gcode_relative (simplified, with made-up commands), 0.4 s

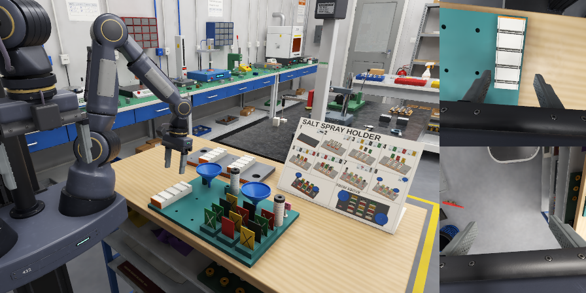R 375 -30 381, 0 0 -100, 0 100 0, 110. L 139 432 124, 0 -20 -98, -100 -2 0, 66. Base. Camera 869 -176 601, -60 70 -39, 76 65 0

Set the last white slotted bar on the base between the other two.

T1 G91 G1 X0.4 Y0.3 Z-0.1
T2 G91 G1 X6.4 Y-21.7 Z-44.6 A0.0 B-0.2 C-0.5 S65.6
